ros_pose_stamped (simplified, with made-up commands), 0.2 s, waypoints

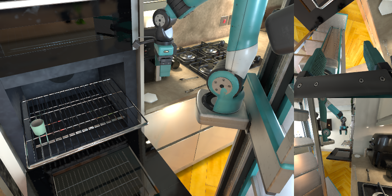R 459 -184 318, 0 1 -100, 33 -94 -1, 81. Camera 378 552 704, 15 -80 -59, -98 -19 0
pose: {position: {x: 0.4586, y: -0.1842, z: 0.3176}, orientation: {x: -0.986, y: -0.168, z: -0.002, w: 0.006}}
gripper: {position: 0.0810}

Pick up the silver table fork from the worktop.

pose: {position: {x: 0.4406, y: -0.2428, z: 0.2985}, orientation: {x: -0.979, y: -0.202, z: 0.001, w: 0.001}}
gripper: {position: 0.0780}
